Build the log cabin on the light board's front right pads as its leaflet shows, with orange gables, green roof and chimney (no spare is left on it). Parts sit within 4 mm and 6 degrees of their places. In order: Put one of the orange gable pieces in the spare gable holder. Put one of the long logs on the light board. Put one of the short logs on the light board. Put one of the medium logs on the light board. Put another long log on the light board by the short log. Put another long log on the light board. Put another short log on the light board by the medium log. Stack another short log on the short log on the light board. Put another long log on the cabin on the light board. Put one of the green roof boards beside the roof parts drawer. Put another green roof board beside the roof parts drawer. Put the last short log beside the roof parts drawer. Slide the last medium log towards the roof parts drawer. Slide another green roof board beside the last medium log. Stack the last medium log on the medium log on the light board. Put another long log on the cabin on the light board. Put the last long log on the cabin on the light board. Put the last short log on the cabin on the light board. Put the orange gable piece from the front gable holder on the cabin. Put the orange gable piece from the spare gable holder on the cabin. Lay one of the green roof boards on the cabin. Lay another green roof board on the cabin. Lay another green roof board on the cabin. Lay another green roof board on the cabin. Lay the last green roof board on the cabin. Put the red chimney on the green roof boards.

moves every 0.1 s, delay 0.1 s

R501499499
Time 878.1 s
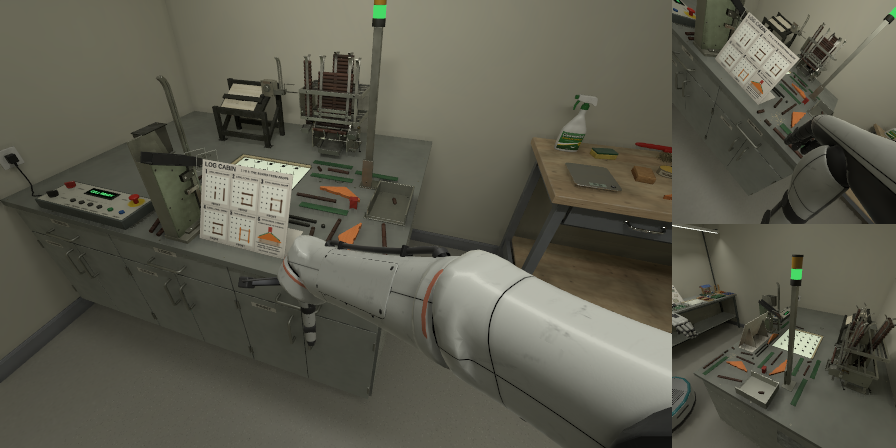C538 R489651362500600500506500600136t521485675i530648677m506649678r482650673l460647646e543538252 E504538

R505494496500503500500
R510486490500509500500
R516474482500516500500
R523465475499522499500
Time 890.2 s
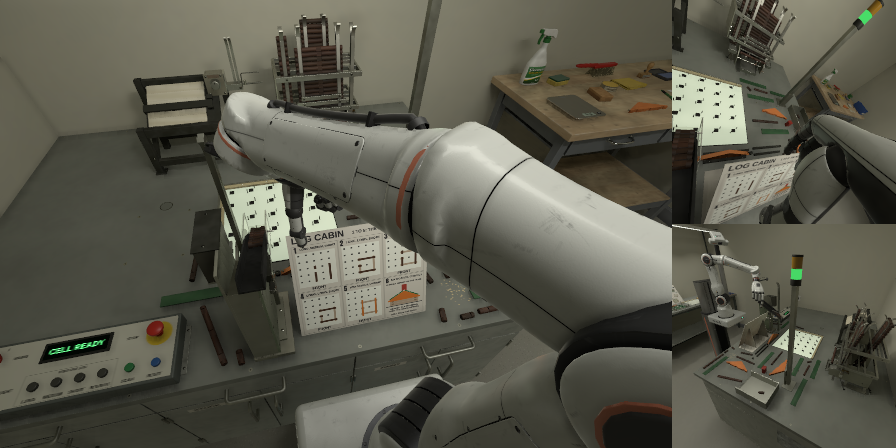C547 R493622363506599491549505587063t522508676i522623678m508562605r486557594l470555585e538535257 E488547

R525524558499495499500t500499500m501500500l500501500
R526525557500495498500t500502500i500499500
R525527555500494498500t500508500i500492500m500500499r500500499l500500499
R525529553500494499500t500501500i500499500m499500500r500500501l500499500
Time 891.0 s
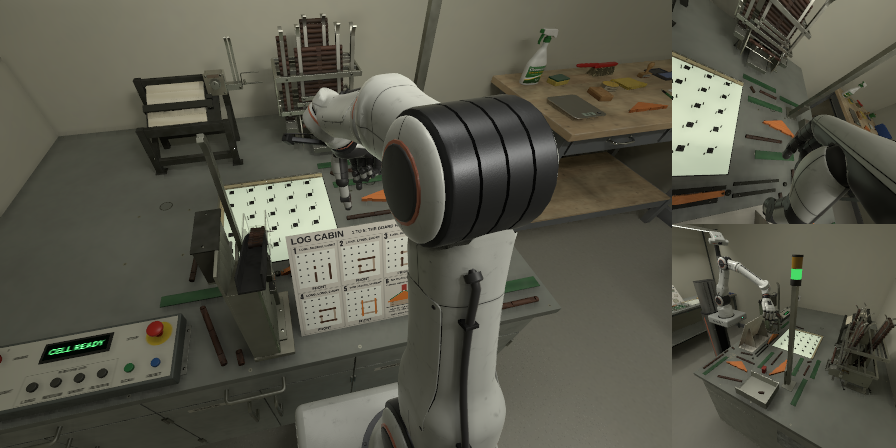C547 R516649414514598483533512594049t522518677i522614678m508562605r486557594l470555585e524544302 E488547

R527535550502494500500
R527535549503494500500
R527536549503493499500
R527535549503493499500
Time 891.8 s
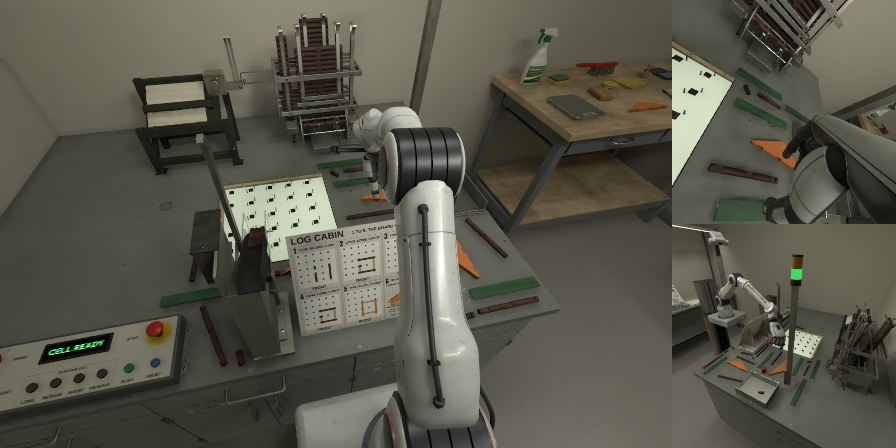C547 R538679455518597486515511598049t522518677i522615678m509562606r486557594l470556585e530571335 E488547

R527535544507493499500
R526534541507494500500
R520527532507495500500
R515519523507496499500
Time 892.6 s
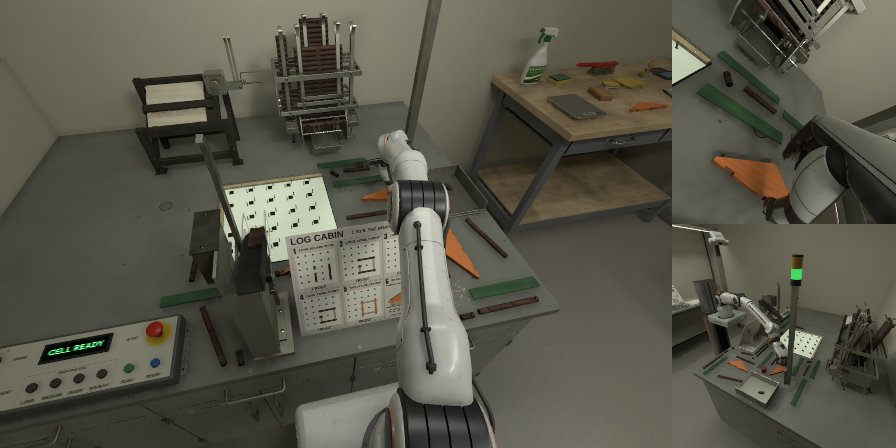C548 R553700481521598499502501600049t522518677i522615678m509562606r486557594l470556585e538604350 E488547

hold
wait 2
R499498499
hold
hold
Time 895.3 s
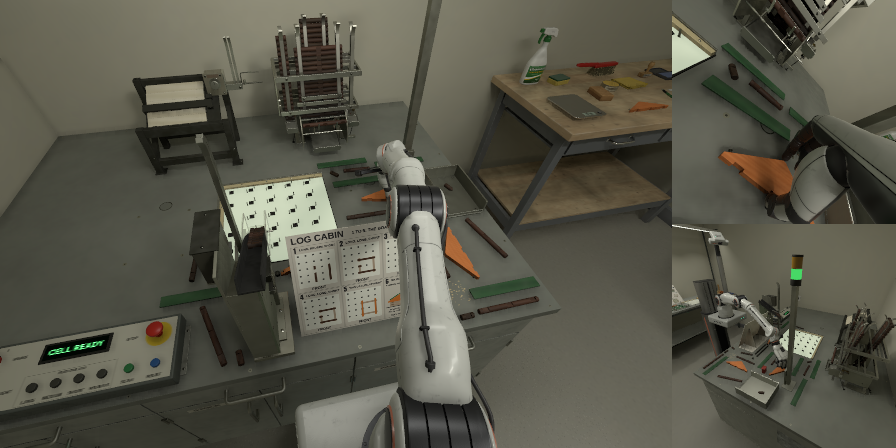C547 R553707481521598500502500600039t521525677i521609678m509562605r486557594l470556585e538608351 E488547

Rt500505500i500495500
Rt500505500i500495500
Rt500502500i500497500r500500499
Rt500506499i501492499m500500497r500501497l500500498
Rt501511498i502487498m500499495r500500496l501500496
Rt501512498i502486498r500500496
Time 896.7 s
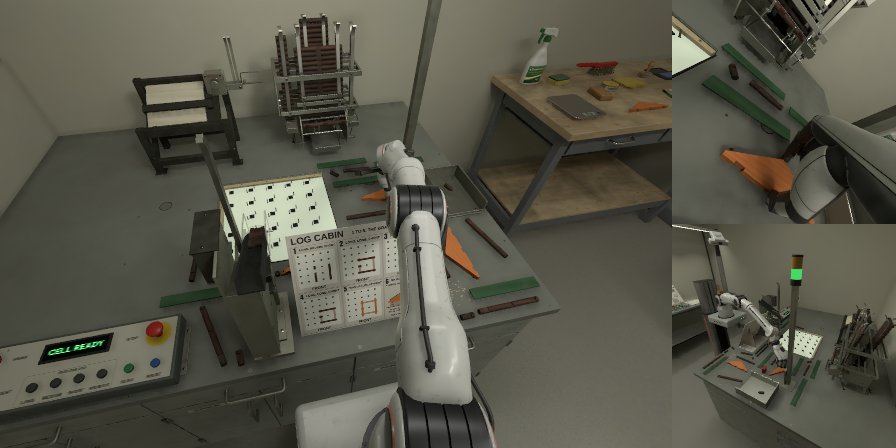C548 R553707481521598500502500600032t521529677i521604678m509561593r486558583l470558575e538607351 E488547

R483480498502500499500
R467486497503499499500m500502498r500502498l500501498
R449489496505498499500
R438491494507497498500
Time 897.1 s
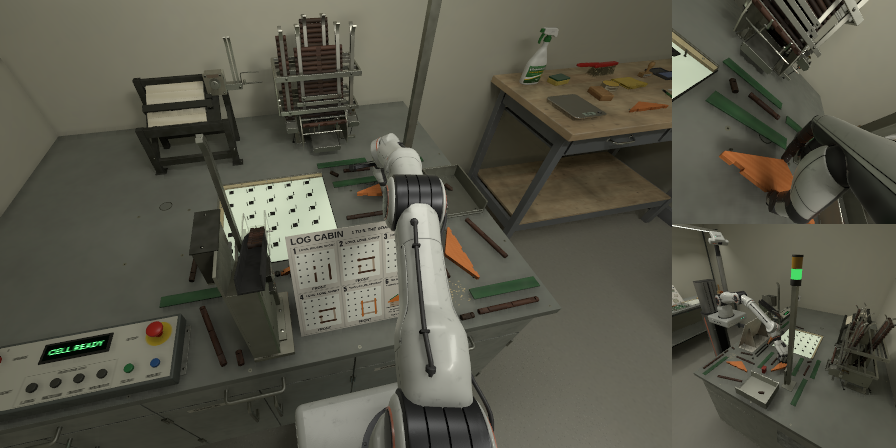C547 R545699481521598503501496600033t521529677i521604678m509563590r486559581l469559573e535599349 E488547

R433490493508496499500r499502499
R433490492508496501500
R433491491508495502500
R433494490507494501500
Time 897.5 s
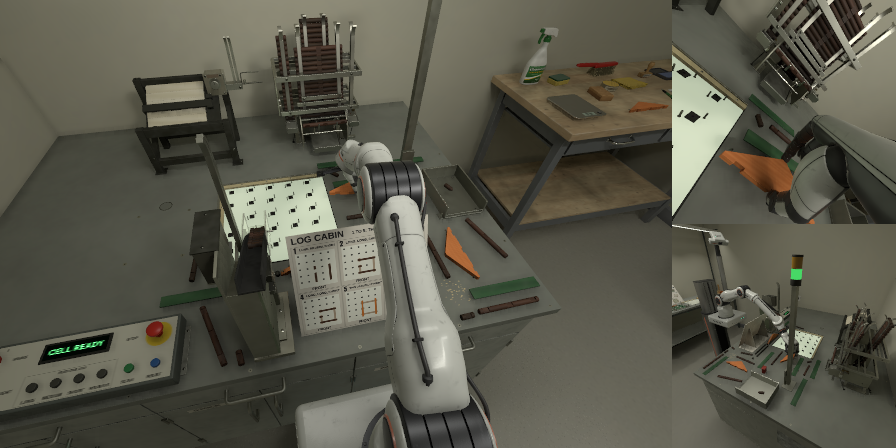C547 R517695479521596516496485599034t521529677i521604678m509564589r485561579l469559572e522590345 E488547

R433496489506494501500
R434498489506493502500
R437499489507493502500
R448501490506494502500
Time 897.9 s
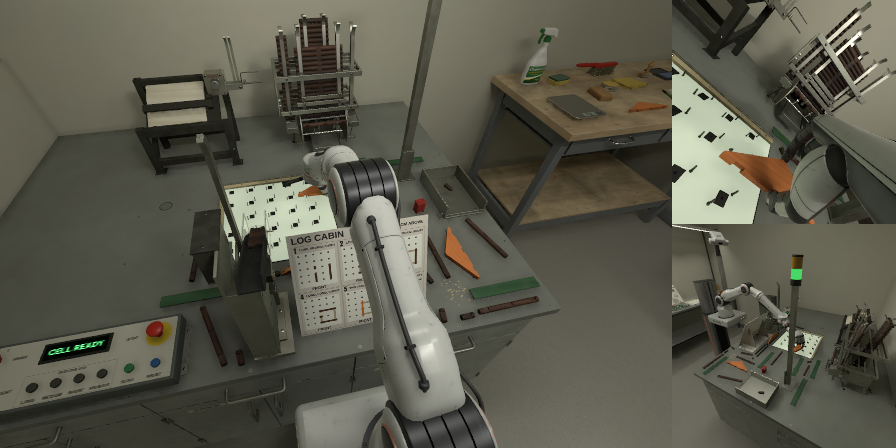C547 R484693475517594529485473595034t521529677i521604678m509564589r485561579l469559572e508587341 E488547

R462505492504496502500
R480505496503498502500
R493502499
R500499500
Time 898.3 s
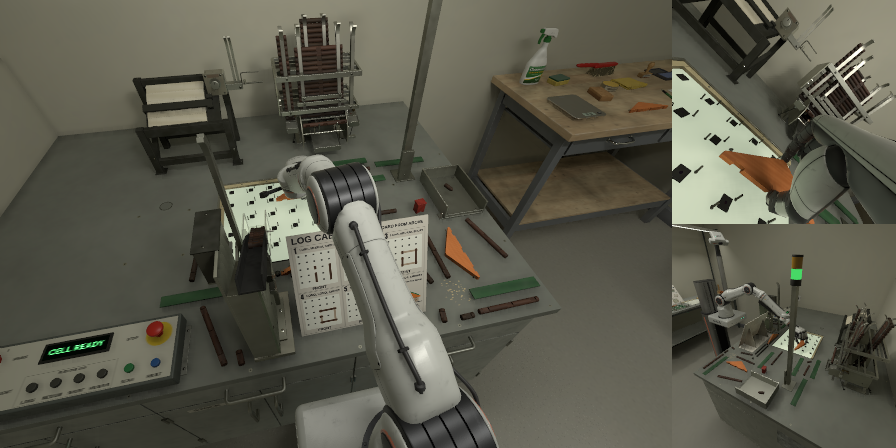C547 R469696473514593535481468593034t521529677i521604678m509564589r485561579l469559572e503589340 E488547

hold
hold
hold
hold
R502498500
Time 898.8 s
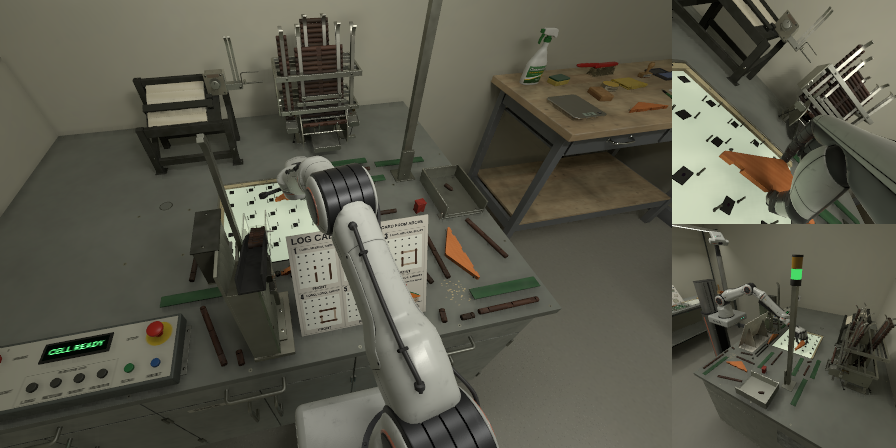C547 R469696473513593535481468593034t521529677i521604678m509564589r485561579l469559572e503589340 E488547

hold
R502498499
hold
hold
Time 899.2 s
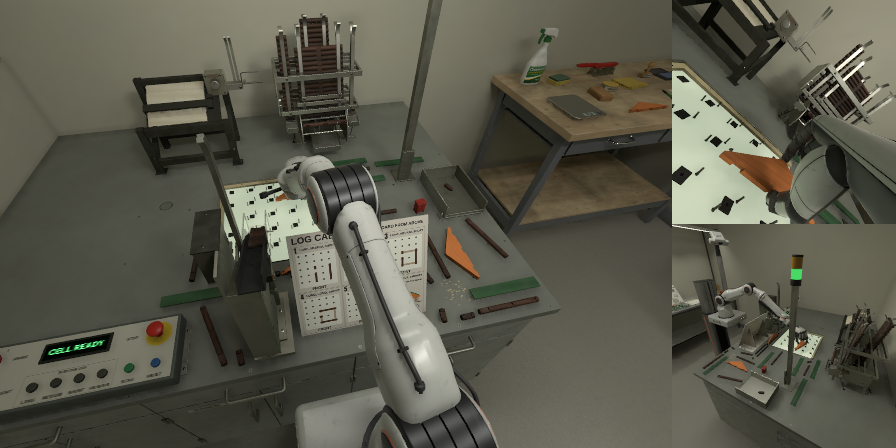C547 R470695473513593535481468593034t521529677i521604678m509564589r485561579l469559572e504589340 E488547

R501505497499499500500
R500510495
R500513496
R500512498
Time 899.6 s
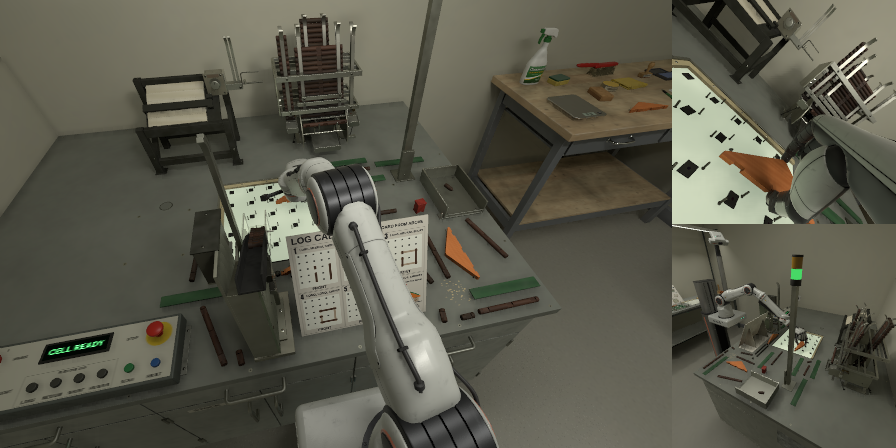C547 R469699472513593534480468593034t521529677i521604678m509564589r485561579l469559572e504590340 E488547

R501511499
R501507499
R501502499
hold
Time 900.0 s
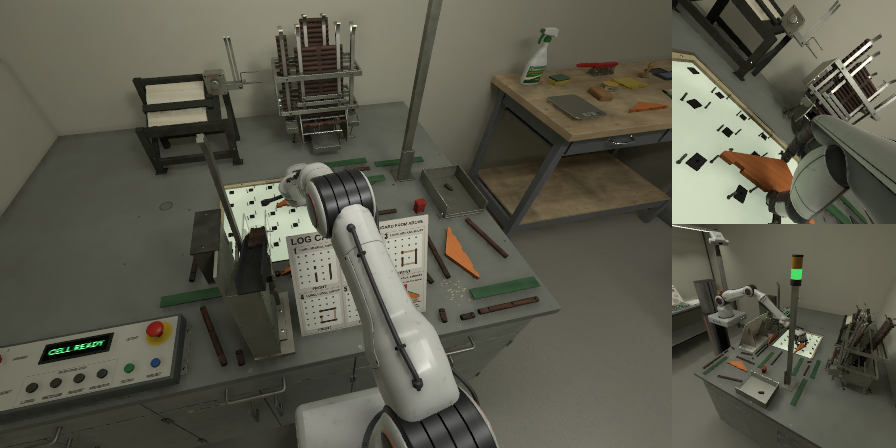C547 R469703472513593534480468593034t521529677i521604678m509564589r485561579l469559572e503593341 E488547

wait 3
R501499499t501507499i501493499
Rt499500500i500499500
Rt500499500i500501500
Rt500499500i500502500
Rt500498500i500502500
Rt500498500i500503500
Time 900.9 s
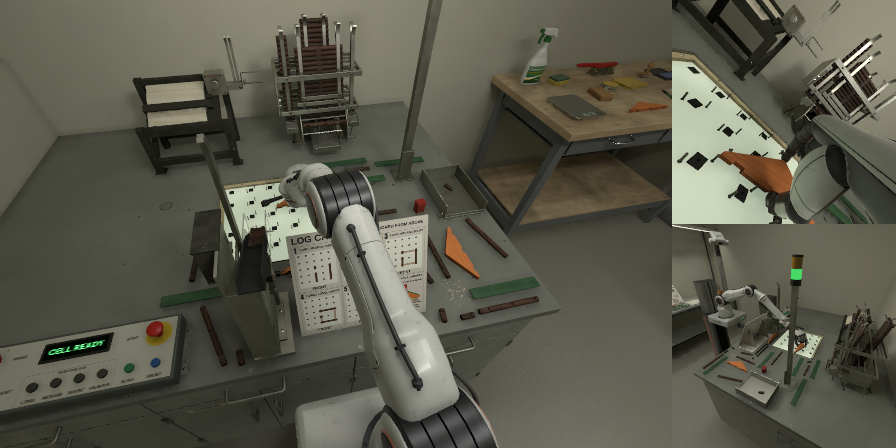C547 R469703472513593534480468593037t521527677i521606678m509564589r485561579l469559572e503593341 E488547

Rt500491500i500507500m500498506r500498505l501498505
Ri500508500m500497510
Rm500498512r500497510l501497508
Rt500496500m500500509l500499505
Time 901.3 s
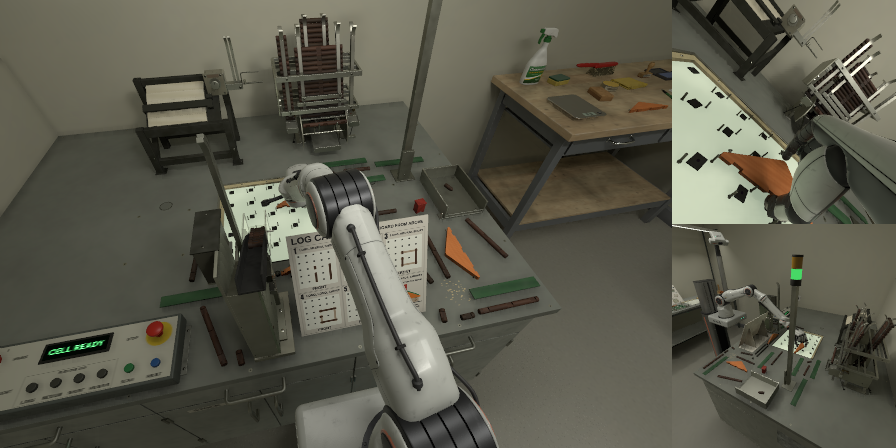C547 R469703472513593534480468593045t521521677i521613678m509562594r485559583l469558576e503593341 E488547

Rt500496500m500501506r500500505l500500504
Rm500500504r500500503l501500502
Rm500500502r500500503l501500502
Rt501496500m500500501l501500502
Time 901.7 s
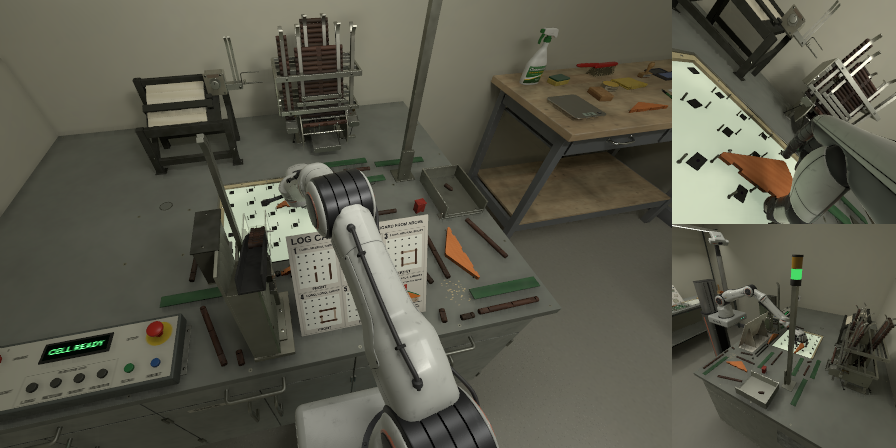C547 R469703472513593534480469593048t521519677i521615678m509562605r486558591l469556581e503593341 E488547

Rt501496500r500500502l500500502
Rr500499502
R501501499498500501500t501496500l501499501
R502502500495499502500l501499501
R502502500494499502500t501496500
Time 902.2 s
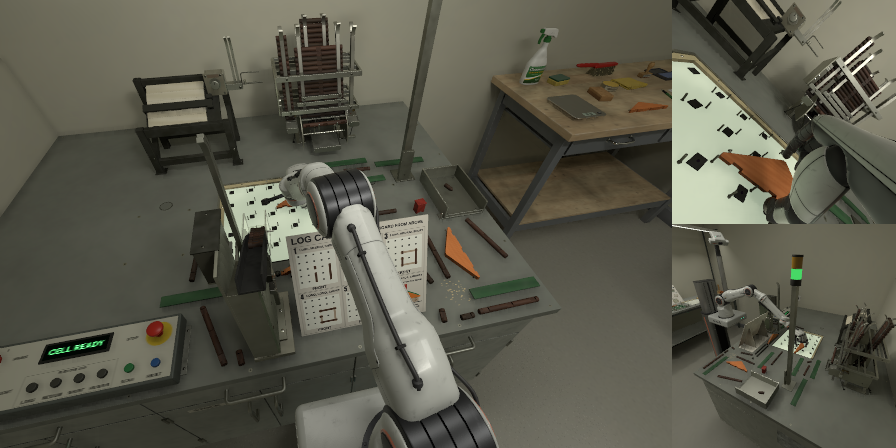C547 R469703472512594532480471594049t521518676i521615678m509562605r486557594l470556584e503593341 E488547

R502502500494500502500
R501502500494499503500
R502502501494499503500
R503501502495500502500
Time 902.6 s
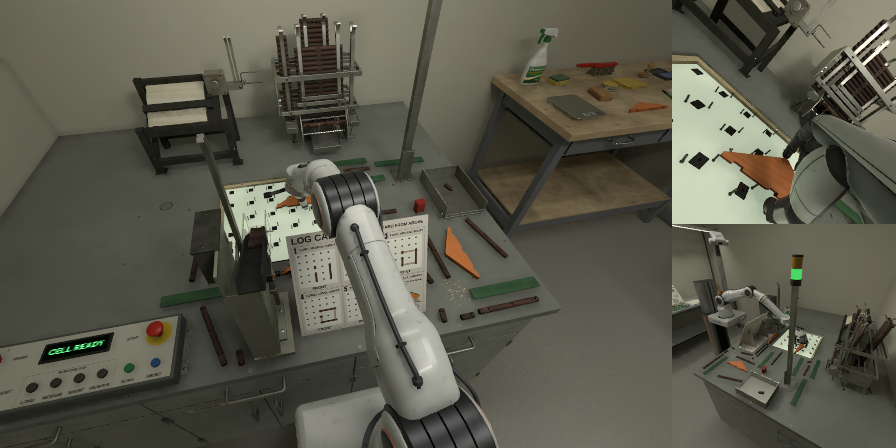C547 R470704472509597523480479596049t521518676i521615678m509562605r486557594l470555584e505594343 E488547

R502501501495500503500
R501501501494499503500
R502501501493499503500
R502502501492499504500
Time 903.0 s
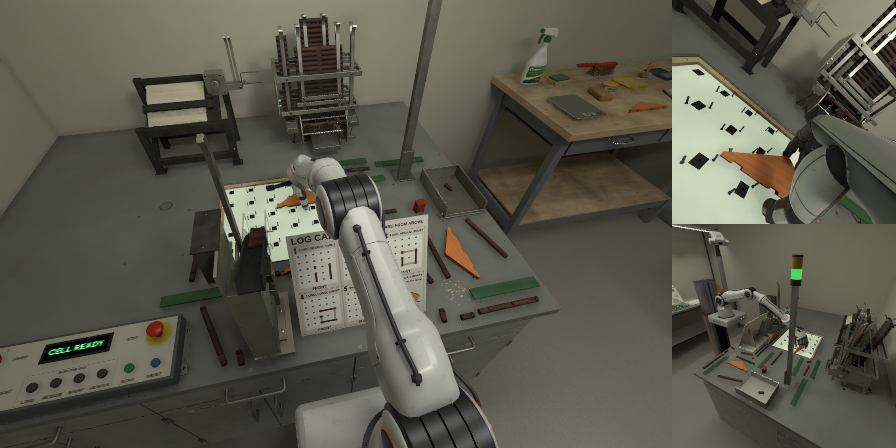C547 R470705472505599514480488597051t522516676i521615678m509562605r486557594l470555584e507598344 E488547

R502502501490499505500
R502498498491499504500t500500501
R502492493t499502500
R502487491t499503500
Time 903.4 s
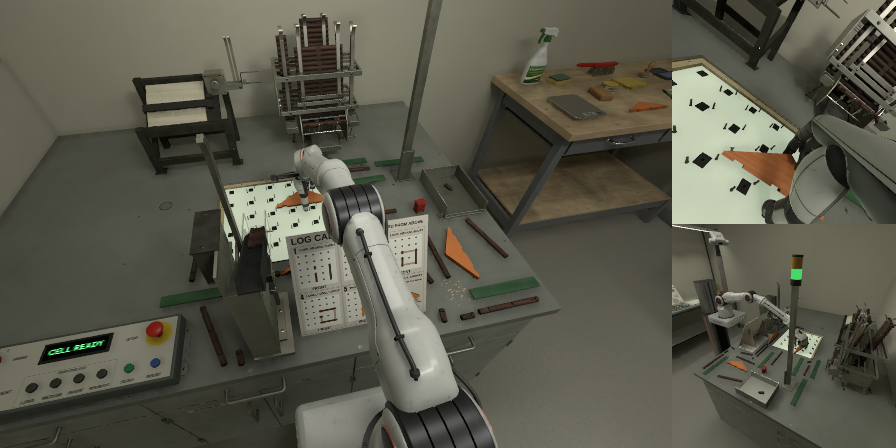C548 R470706471500600501479500598053t522515677i521615678m509562605r486557594l470555584e509604346 E488547

R502486491
R503487492
R503488493t500501500
R502490494
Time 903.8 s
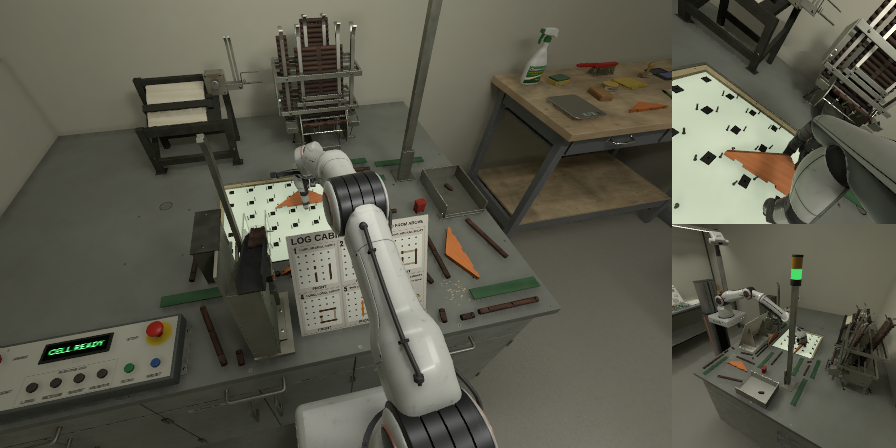C547 R471700468500600501479499598050t521517677i521616678m509562605r486557594l470555584e510596345 E488547

R502494497
R501497499
hold
hold
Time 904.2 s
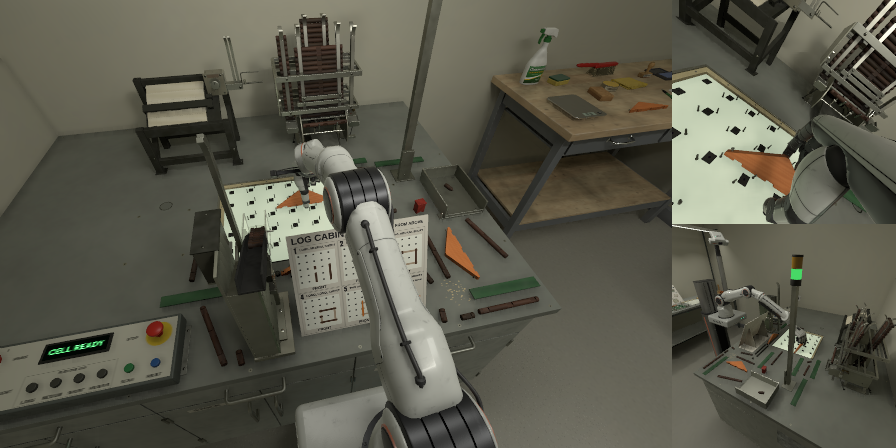C547 R471699467500600501479499598050t521518677i521615678m509562605r486557594l470555584e510593344 E488547

hold
hold
R500499499
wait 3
Rt500505500i500495500
hold
Ri500495500
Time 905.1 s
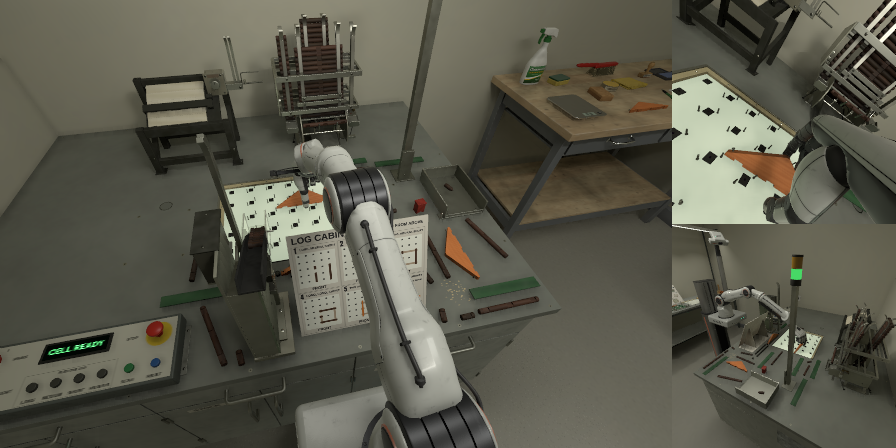C547 R471699467500600501479499598046t521520677i521613678m509562605r486557594l470555584e510593344 E488547

Rt500504500i500494500
Rt500504500i500494500
Rt500504500i500494500
Rt500504500i500494500
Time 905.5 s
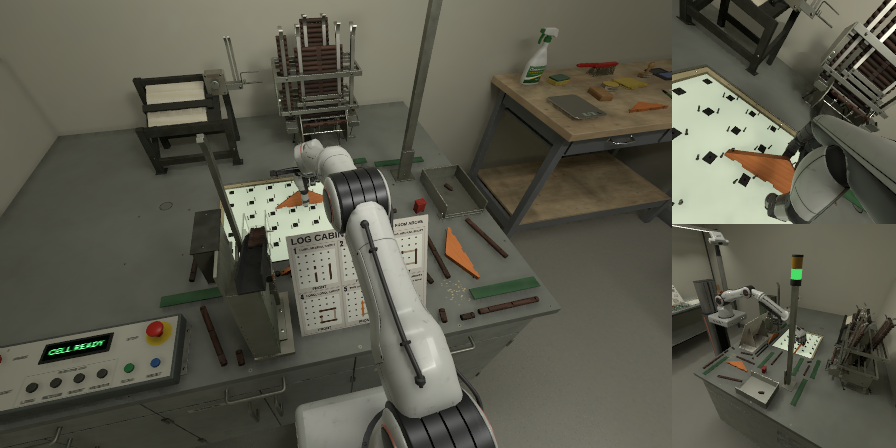C547 R471699467500600501479499598038t521525677i521607678m509562605r486557594l470555584e510593344 E488547

Rt500505500i500493500
Rt500505500i500493500
Rt500505500i500493500
Rt500505500i500493500
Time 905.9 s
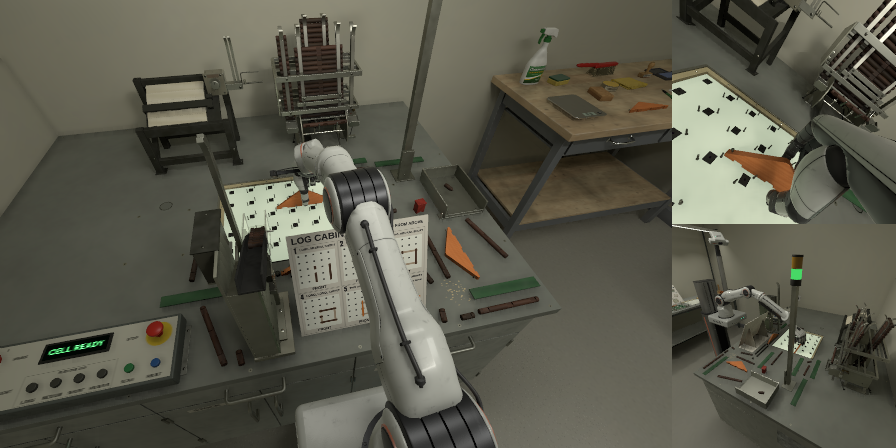C547 R471699467500600501479499598029t521530677i522599679m509562605r486557594l470555584e510593344 E488547

Rt500505500i500493500
Rt500505500i500493500
Rt500505500i500493500
Rt500505500i500493500
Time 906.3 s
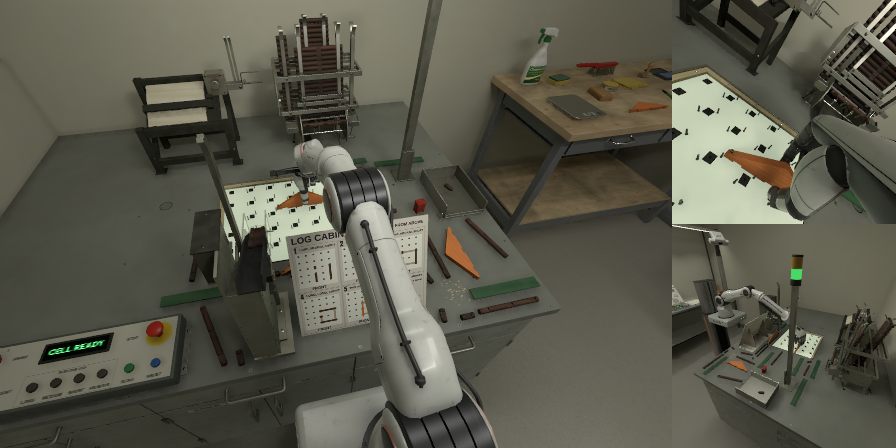C547 R471699467500600501479499598019t521536677i522591679m509562605r486557594l470555584e510593344 E488547

Rt500505500i501492500
Rt500505500i501492500
Rt500505500i501492500
Rt500505500i501492500
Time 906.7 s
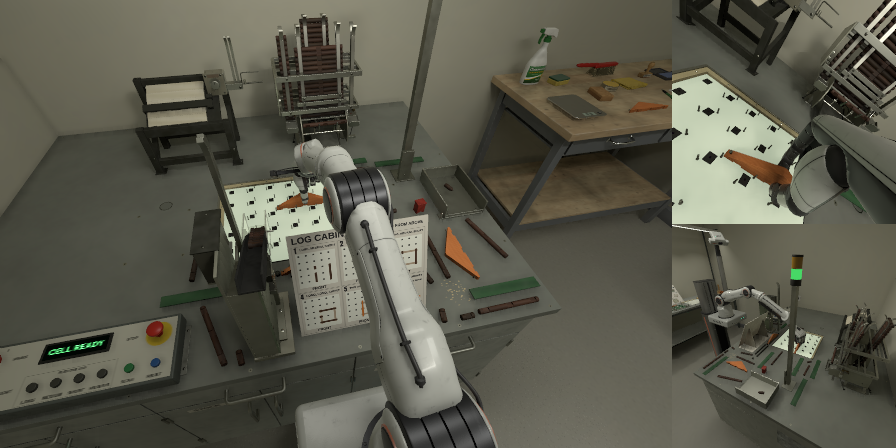C547 R471699467500600501479499598009t521542677i523582679m509562605r486557594l470555584e510593344 E488547

Rt500506500i501493499
Rt500506500i500498499
Rt500505499i501492498r500501499
Rt501509497i502488496m500500496r500501496l500501497
